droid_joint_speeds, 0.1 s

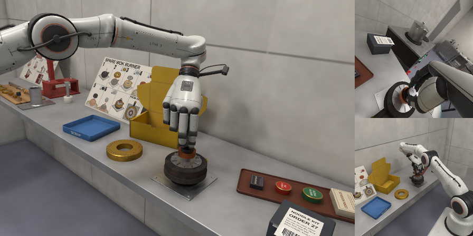R joints 24 61 39 -76 133 82, 624 -379 944, 1 -1 -100, -92 -40 0, 21, tips 22 46 176, 34 88 178, 9 87 178, -14 57 91, -30 56 82. Torso joints 509. Camera -5 -717 1285, 80 49 -36, 54 -84 7

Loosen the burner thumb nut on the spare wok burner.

[-0.08, -0.57, 1.01, 0.47, -1.24, 0.22, 0.96, 0.001, 0.020, -0.010, 0.000, -0.008, -0.010, 0.005, -0.009, -0.011, 0.001, -0.004, -0.018, 0.002, 0.000, -0.017, 0.000]
